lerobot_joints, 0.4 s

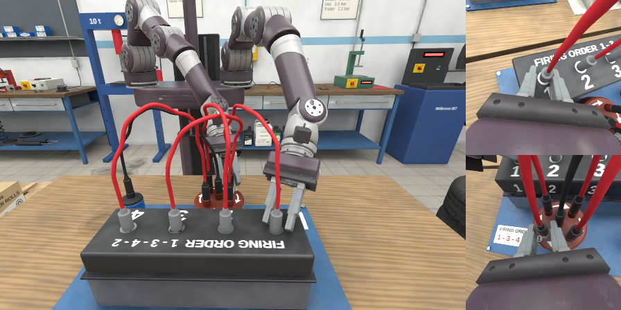R joints -48 33 79 26 86 -22 117, 507 175 132, 71 21 -68, 28 -96 -1, 29. L joints 18 55 30 53 84 30 63, 680 269 154, 66 -32 -68, -44 -90 0, 29. Torso joints 850. Base. Camera 1002 199 425, -91 -3 -41, -3 100 -1
{"right_j1.pos": -47.7, "right_j2.pos": 33.3, "right_j3.pos": 78.8, "right_j4.pos": 26.4, "right_j5.pos": 85.8, "right_j6.pos": -22.4, "right_j7.pos": 117.0, "right_grip.pos": 31, "left_j1.pos": 17.7, "left_j2.pos": 55.4, "left_j3.pos": 30.4, "left_j4.pos": 53.2, "left_j5.pos": 84.5, "left_j6.pos": 30.3, "left_j7.pos": 63.4, "left_grip.pos": 31, "t1.pos": 850.1, "forward.pos": 0.0, "left.pos": 0.0, "turn_left.pos": 0.0}

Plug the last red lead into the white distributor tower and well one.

{"right_j1.pos": -50.6, "right_j2.pos": 22.1, "right_j3.pos": 84.5, "right_j4.pos": 32.3, "right_j5.pos": 87.0, "right_j6.pos": -24.0, "right_j7.pos": 117.5, "right_grip.pos": 31, "left_j1.pos": 20.3, "left_j2.pos": 46.1, "left_j3.pos": 36.1, "left_j4.pos": 59.3, "left_j5.pos": 87.1, "left_j6.pos": 31.3, "left_j7.pos": 58.5, "left_grip.pos": 31, "t1.pos": 850.5, "forward.pos": -0.2, "left.pos": -0.1, "turn_left.pos": 0.0}
